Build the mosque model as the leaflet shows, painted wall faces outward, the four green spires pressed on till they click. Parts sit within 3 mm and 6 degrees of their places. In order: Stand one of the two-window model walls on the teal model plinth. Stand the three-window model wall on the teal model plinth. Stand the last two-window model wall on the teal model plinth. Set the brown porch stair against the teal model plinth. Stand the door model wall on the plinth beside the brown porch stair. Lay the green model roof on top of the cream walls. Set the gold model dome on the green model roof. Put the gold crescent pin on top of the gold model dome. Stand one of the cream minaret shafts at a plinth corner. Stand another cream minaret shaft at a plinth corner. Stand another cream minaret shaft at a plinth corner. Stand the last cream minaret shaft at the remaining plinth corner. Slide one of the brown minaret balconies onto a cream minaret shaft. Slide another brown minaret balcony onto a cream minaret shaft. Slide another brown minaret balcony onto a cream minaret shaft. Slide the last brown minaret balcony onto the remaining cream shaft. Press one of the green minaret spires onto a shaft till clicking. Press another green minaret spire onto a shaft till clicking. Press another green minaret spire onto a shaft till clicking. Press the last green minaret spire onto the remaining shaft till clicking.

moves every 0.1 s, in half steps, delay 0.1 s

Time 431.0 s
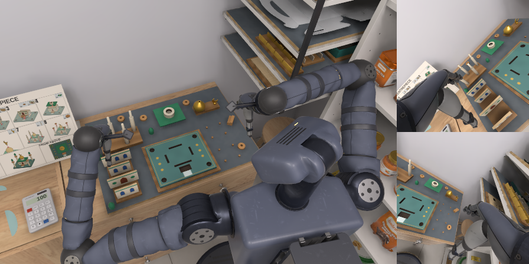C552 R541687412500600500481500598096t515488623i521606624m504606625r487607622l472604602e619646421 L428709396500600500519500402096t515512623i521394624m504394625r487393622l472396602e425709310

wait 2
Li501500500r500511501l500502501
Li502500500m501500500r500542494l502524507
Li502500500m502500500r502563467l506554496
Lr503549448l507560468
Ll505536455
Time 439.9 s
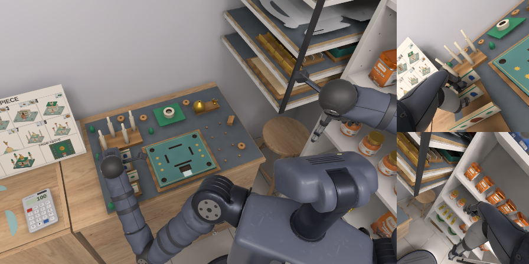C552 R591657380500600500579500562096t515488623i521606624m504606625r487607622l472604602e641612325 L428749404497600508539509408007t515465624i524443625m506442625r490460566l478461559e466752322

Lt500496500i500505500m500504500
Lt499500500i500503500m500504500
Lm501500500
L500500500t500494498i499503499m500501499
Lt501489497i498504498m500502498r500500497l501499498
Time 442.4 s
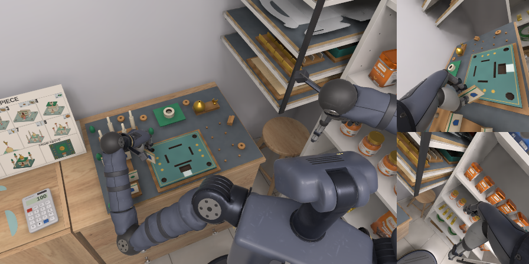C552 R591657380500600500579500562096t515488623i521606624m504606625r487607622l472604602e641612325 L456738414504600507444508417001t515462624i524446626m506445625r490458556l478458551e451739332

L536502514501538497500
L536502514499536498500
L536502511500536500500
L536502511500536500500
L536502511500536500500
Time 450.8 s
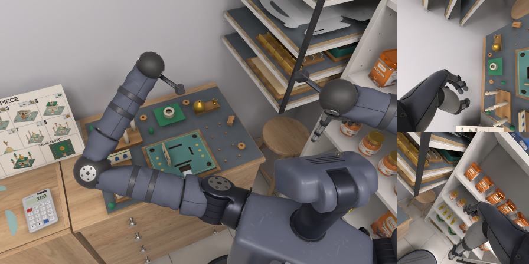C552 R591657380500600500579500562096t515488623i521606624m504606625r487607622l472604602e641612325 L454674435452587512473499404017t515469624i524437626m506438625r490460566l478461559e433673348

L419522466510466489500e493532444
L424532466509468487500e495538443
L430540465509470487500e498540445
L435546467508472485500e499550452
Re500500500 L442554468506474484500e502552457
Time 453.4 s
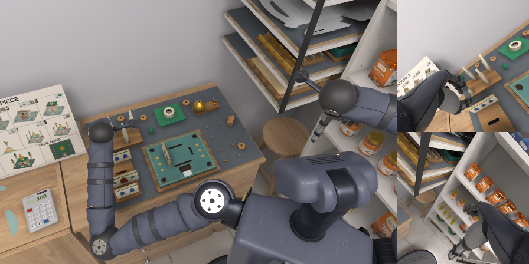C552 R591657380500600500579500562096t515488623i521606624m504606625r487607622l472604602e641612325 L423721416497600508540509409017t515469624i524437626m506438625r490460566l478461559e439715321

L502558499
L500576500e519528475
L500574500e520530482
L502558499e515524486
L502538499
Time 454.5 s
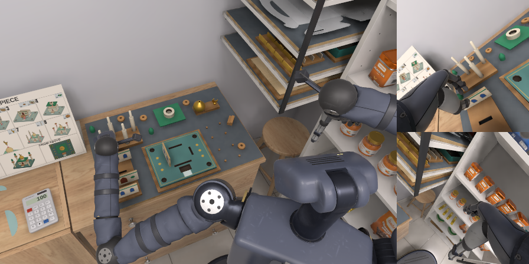C552 R591657380500600500579500562096t515488623i521606624m504606625r487607622l472604602e641612325 L423740416497600508540509409017t515469624i524437626m506438625r490460566l478461559e444722315

L499530498501502502500
L497534499
L500530500
L500522500e506510499
Le505508502
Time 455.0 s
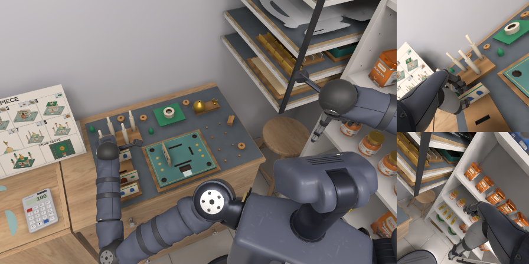C552 R591657380500600500579500562096t515488623i521606624m504606625r487607622l472604602e641612325 L423748416497600508539509408017t515469624i524437626m506438625r490460566l478461559e446724313

hold
hold
Lt500496500i500506499m500504500
Lt500495500i500507499
Lt500495500i499506500m500504500
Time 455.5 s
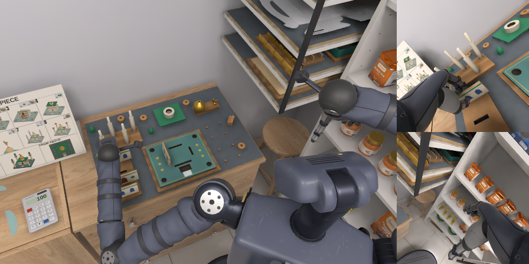C552 R591657380500600500579500562096t515488623i521606624m504606625r487607622l472604602e641612325 L423749416496600508539509408008t515465624i524443625m506441625r490460566l478461559e446725313

Lt500495500i499505500m500505500
Lt500496500i500505500
Lt500499500i500503500m500505500
Lt500500499i500500499m500505500
Lt501494498i499503499m500501499
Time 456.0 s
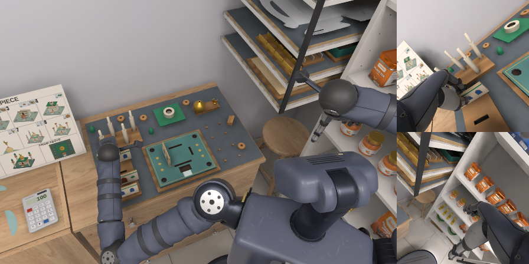C552 R591657380500600500579500562096t515488623i521606624m504606625r487607622l472604602e641612325 L423749416496600509539509408004t515465625i524446625m507447626r490460566l478461559e446725313

Lt501488496i499505498m499501498r500499498l500500498
Lt501485496i499507498m499503498r500500497l501500497
L502498499t501487496m499505497r500500497
L502486499r500500497l501499498
L500470500i498507497r500500497l501499498
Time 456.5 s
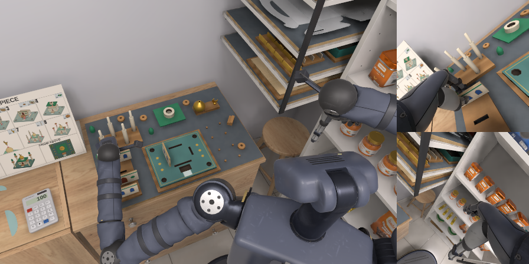C552 R591657380500600500579500562096t515488623i521606624m504606625r487607622l472604602e641612325 L423747416497600509539509408001t515462624i525446626m506445625r490460562l479460556e446724313

L505456502498508501500m500505498r500500497l500500498
L511452504498516501500r500500497l500500498e486482513
L516464506498526501500e489488514
L520480508498532501500r500499498l500499498e490488511
L522490509496536502500e490488511
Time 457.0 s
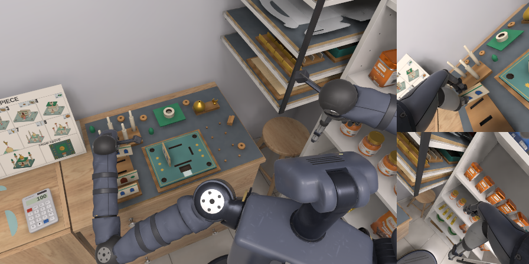C552 R591657380500600500579500562096t515488623i521606624m504606625r487607622l472604602e641612325 L427738418497600508518508402001t515462624i524446625m506445625r490459558l479459552e443720316

L522492509496538502500e491490513
L523492507498538501500t502489496r499499499l500499499e493492514
L524492508498538501500e493492517
L524494508499536503500e492492520
L524494508499536503500r500499499e491492522
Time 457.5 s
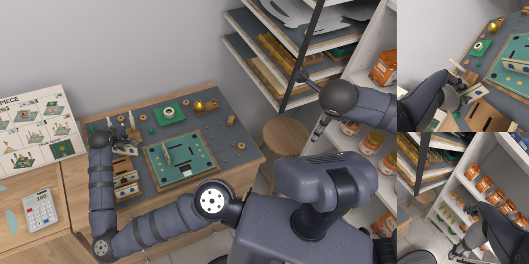C552 R591657380500600500579500562096t515488623i521606624m504606625r487607622l472604602e641612325 L433736420497600506486506401001t515462624i524447625m506445625r490458557l478458551e440718320

L522492509498538501500e491492522
L522492509498538501500e491492527
L524492508499536503500
L524492508499536503500
L523492507499538503500
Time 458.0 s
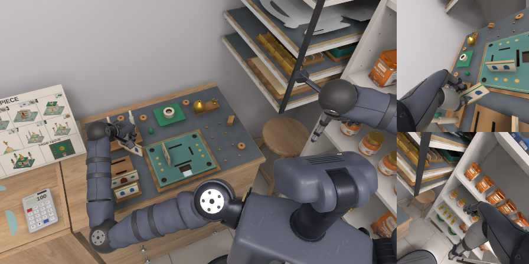C552 R591657380500600500579500562096t515488623i521606624m504606625r487607622l472604602e641612325 L440734422497600506449504414001t515462624i524447625m506445625r490458556l478458551e438715327

L524494508499538503500
L524494508499536503500
L524492508499536503500e495496531
L524492508499536503500
L524492508501538502500
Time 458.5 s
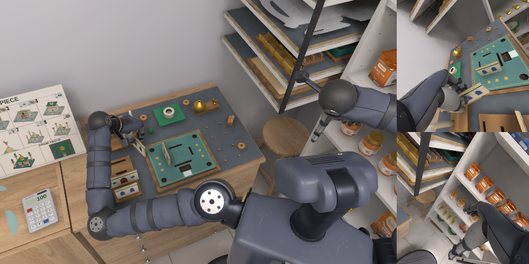C552 R591657380500600500579500562096t515488623i521606624m504606625r487607622l472604602e641612325 L446733424497600506425502434001t515462624i524447625m506445625r490458556l478458551e436712335

L523492507501538502500
L523492507501536502500
L524492508499536503500
L524494508500536504500
L522494509502538504500i498507497r500499499
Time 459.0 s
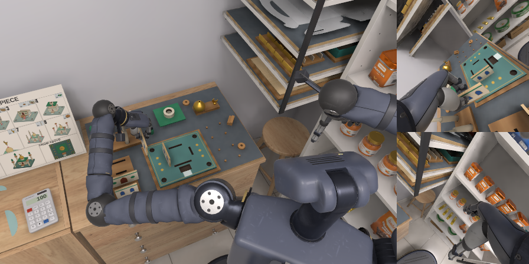C552 R591657380500600500579500562096t515488623i521606624m504606625r487607622l472604602e641612325 L452731427496600508407500464001t515462624i524447625m506445625r490458556l478458551e434707344

L521492508501538502500e499488536
L523492507501536502500
L524492508503536501500
L524494508501536502500
L523492507501538502500
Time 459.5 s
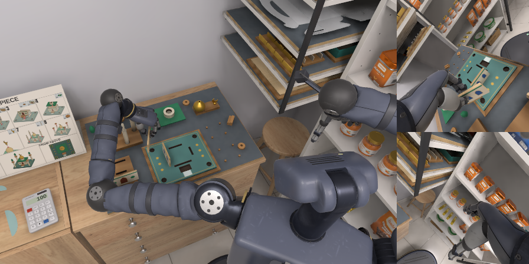C552 R591657380500600500579500562096t515488623i521606624m504606625r487607622l472604602e641612325 L458729429498599511400498498001t515462624i524447625m506445625r490457556l478458551e434703353

L523492507504538503500
L522492509504536503500
L524492508503536501500
L523492507501538502500
L521492508501538502500
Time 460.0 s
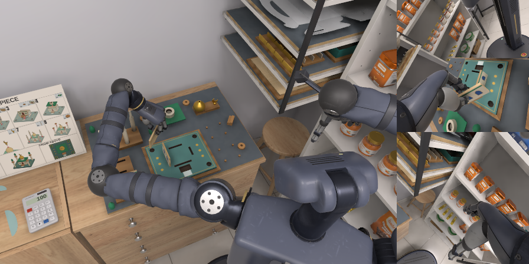C552 R591657380500600500579500562096t515488623i521606624m504606625r487607622l472604602e641612325 L465727431500599513406496533001t515462624i524447625m506445625r490457556l478458551e435696362

L522494509503536501500
L524494508503536501500
L523492507503536501500
L523492507502538499500
L522492509502538499500
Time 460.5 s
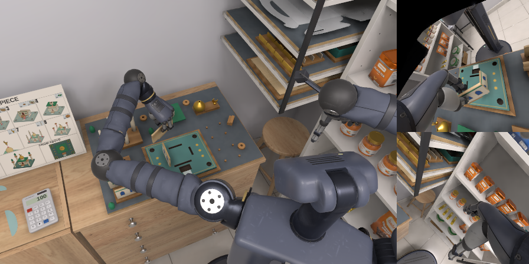C552 R591657380500600500579500562096t515488623i521606624m504606625r487607622l472604602e641612325 L472725434505599515426494567001t515462624i524447625m506445625r490457556l478458551e437690371

L522492509503536501500
L524492508504536500500
L523494507504538498500
L521500508500536500500
L520524508491530504500
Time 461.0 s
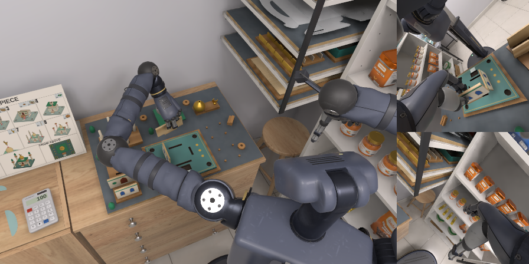C552 R591657380500600500579500562096t515488623i521606624m504606625r487607622l472604602e641612325 L477724436510598514450493586001t515462624i524447625m506445625r490457556l478458551e441685380

L516552510481524507500e531474547
L509572509476514509500
L503574507474506510500
L501562502481502507500
L500540500491500504500
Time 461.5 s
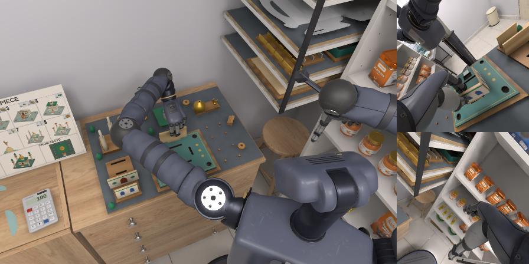C552 R591657380500600500579500562096t515488623i521606624m504606625r487607622l472604602e641612325 L479741437504600493461508592001t515462624i524447625m506445625r490457556l478458551e450681392

L499520498
hold
hold
hold
hold
hold
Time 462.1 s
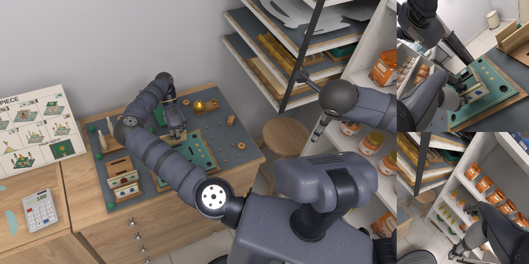C552 R591657380500600500579500562096t515488623i521606624m504606625r487607622l472604602e641612325 L479743437503600492461508592001t515462624i524447625m506445625r490457556l478458551e450681393

L502500499500498500500
L503500496502496499500
L505500496502496499500
L505500496502496499500
L505502496502496499500
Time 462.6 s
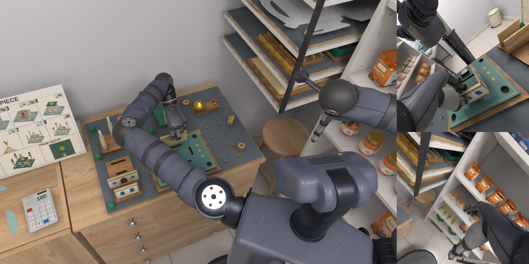C552 R591657380500600500579500562096t515488623i521606624m504606625r487607622l472604602e641612325 L480744437504600493458508591001t515462624i524447625m506445625r490457556l478458551e449682392

L504502494502494499500t502489497i498508498m500506497
L504502494502494499500
L505502496502496499500
L503502496
L501502497500498500500
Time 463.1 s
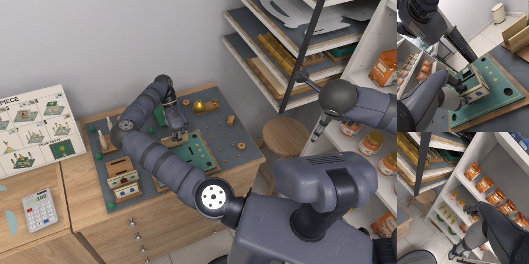C552 R591657380500600500579500562096t515488623i521606624m504606625r487607622l472604602e641612325 L481744435505600495455507589001t515463625i524448626m507446625r490457556l478458551e448682390

L500504500
L500508500
L500510500
L500510500
L500500500
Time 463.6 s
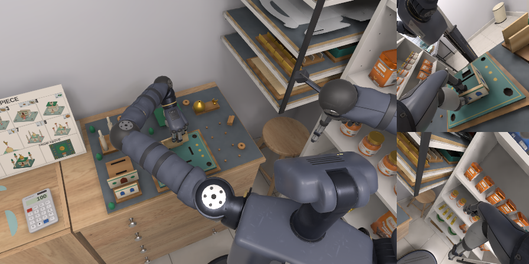C552 R591657380500600500579500562096t515488623i521606624m504606625r487607622l472604602e641612325 L481746435505600495454507589001t515463625i524448626m507446624r490457556l478458551e448683390

hold
hold
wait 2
Lt503488496m499504498
hold
L503494501
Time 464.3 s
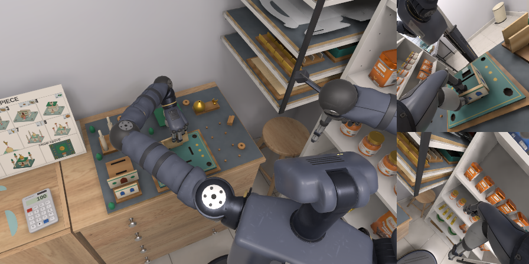C552 R591657380500600500579500562096t515488623i521606624m504606625r487607622l472604602e641612325 L481746435505600495454507589001t515463625i524448626m506446625r490457556l478458551e448683390

L502486499
L502486499502500504500
L500494500501500506500
L502498499499498507500
L502500499500498509500
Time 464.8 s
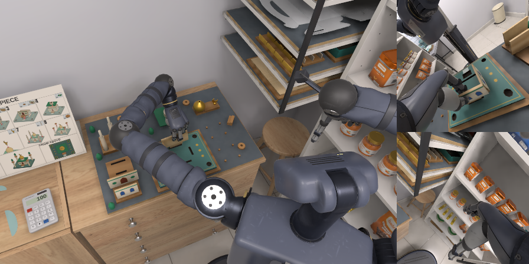C552 R591657380500600500579500562096t515488623i521606624m504606625r487607622l472604602e641612325 L481744435501600495453505588002t515463625i524448626m506446625r490457556l478458551e448682390

L502500499500498509500
L502500499499498507500
L502500499500500504500
hold
hold
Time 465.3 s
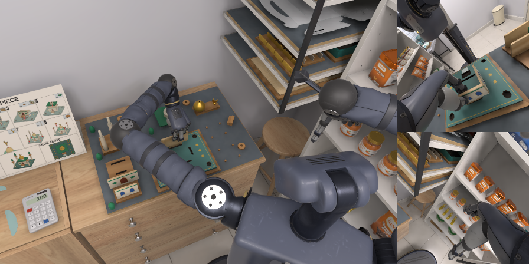C552 R591657380500600500579500562096t515488623i521606624m504606625r487607622l472604602e641612325 L481744435495600495452502588002t515463625i524448626m506446625r490457556l478458551e448682390

hold
L500500500498500501500
L502502499496502502500
L502506499
L500510500
L500510500
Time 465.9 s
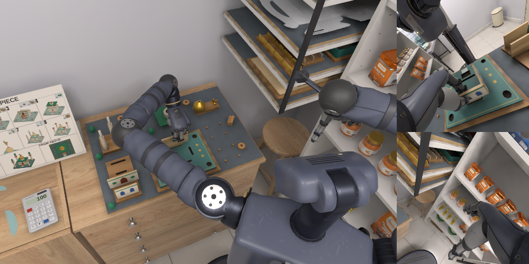C552 R591657380500600500579500562096t515488623i521606624m504606625r487607622l472604602e641612325 L481745435495600494453503588002t515463625i524448626m506446625r490457556l478458551e449682392

L500510500
L500512500
L500512500
L502508499
hold
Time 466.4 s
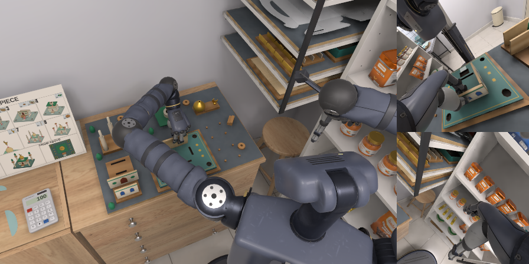C552 R591657380500600500579500562096t515488623i521606624m504606625r487607622l472604602e641612325 L481748435495600494453503588001t515463625i524448626m506446625r490457556l478458551e449682392

L500502500t502488496i498507496m500503498
hold
Lt501489497i498507497m500503499
Lt501496499i499503499m500502500
Lt500501500i500500501m499500500
Lt500502500i500499500m500499500
Lt500503500i500497500m500497500
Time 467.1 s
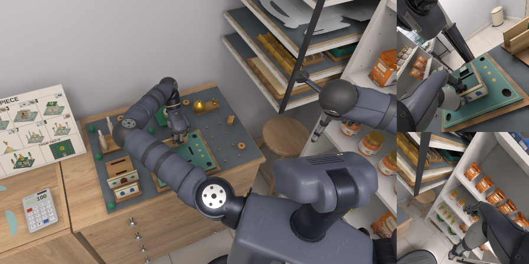C552 R591657380500600500579500562096t515488623i521606624m504606625r487607622l472604602e641612325 L481748435495600494453503588004t515465625i524446626m506445625r490457556l478458551e449683392

Lt500504500i500496500m500496500
Lt500505500i500491500m500494500r500501502l500501501
Lt500503500r500502506l500501503
Lr500501505l500501503
Li500499500r500501503l501502506
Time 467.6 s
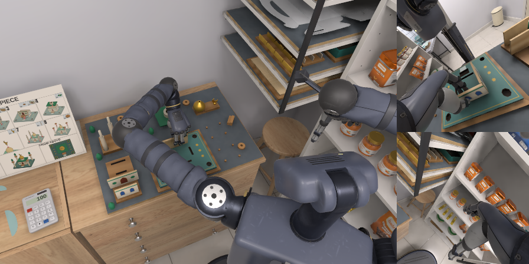C552 R591657380500600500579500562096t515488623i521606624m504606625r487607622l472604602e641612325 L481748435495600494453503588017t515470625i524438626m506438625r490459560l478459553e449683392

Lr500500502
L500486500t500499500r500500502l501501504
L500466500r500500502
L501440497r500500502
L504420494r500500502
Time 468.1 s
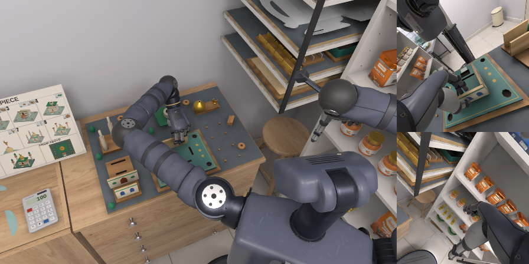C552 R591657380500600500579500562096t515488623i521606624m504606625r487607622l472604602e641612325 L481743435495600494453503588016t515469625i524437625m506438625r490459563l479461559e448682391

L506422484498502501500
L508440474r500501501
L509452469r500501501e487490477
L511462457500500500500e482492471
L518482431499500498500
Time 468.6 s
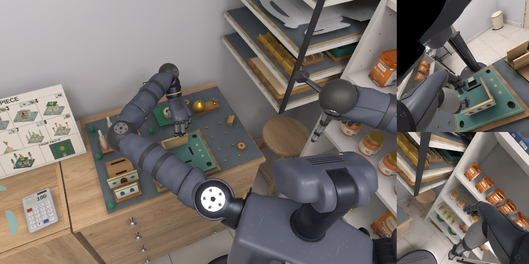C552 R591657380500600500579500562096t515488623i521606624m504606625r487607622l472604602e641612325 L483725428495600494454503589016t515469625i524437625m506438625r490460566l479461559e445680385

L522502407498502496500
L519510396
L513512394498502496500
L505514395498502496500e470546423
L494516399498502496500e475534416
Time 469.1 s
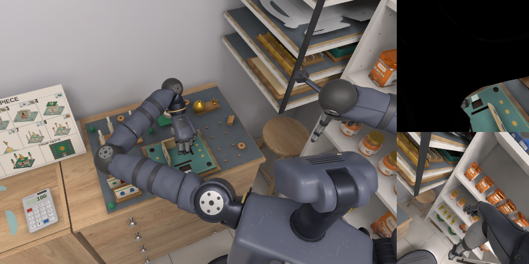C552 R591657380500600500579500562096t515488623i521606624m504606625r487607622l472604602e641612325 L488727401497600494456504590016t515469625i524437625m506438625r490460566l479461559e436693367

L477516405496502497500e474512404
L459516415497504495500e480490399
L438516436e484462401
L422512458498502496500e491444411
L409510477496502497500e499438429
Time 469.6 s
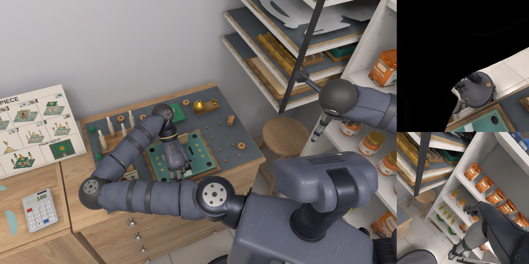C552 R591657380500600500579500562096t515488623i521606624m504606625r487607622l472604602e641613325 L477731382500600493458506591016t515469625i524437625m506438625r490460566l479461559e431688341

L400510495499502498500e504434452
L394512502499504498500e506446475
L393512504e506452484
L398514505499502498500e507452501
L405518506e508450512
